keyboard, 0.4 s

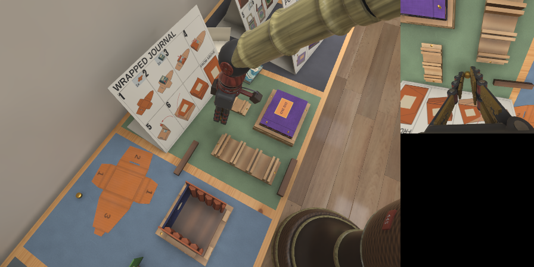R 56 665 403, -6 100 5, -36 3 -93, 16. Base. Camera 747, -2 89 45, 100 3 0

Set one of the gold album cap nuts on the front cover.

> d62 r1 s11 i8 q38 j1 x3
